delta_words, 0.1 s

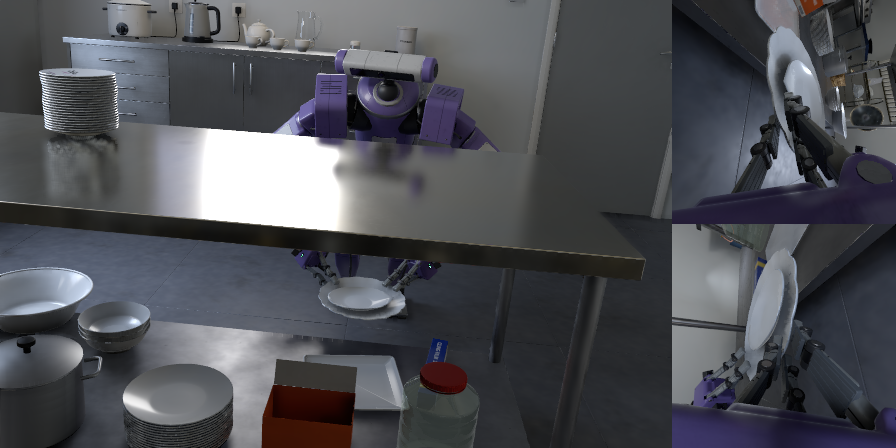R 44 875 1990, 59 45 -67, -37 89 27, 7. L 250 874 1971, -70 45 -56, -42 -89 -19, 14. Camera 989, 2 32 95, 100 -6 0

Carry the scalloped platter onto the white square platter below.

R left 3 down 2 near 34 tipnear 1 ccw 1 tipleft 1 close 7 L left 5 down 3 near 35 tipnear 1 cw 1 tipright 1 close 14
